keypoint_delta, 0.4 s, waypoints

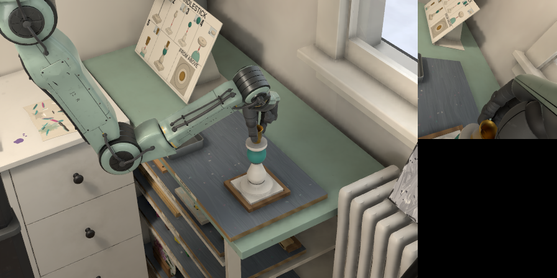R 74 1124 1465, -1 100 0, 31 0 95, 23, tips 19 34 149, 31 76 150, 8 76 150, -13 48 73. Camera 1356, -3 62 79, 100 5 0

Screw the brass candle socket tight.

R498500501494500523511500475t502516496i499493498m500493497r500501496
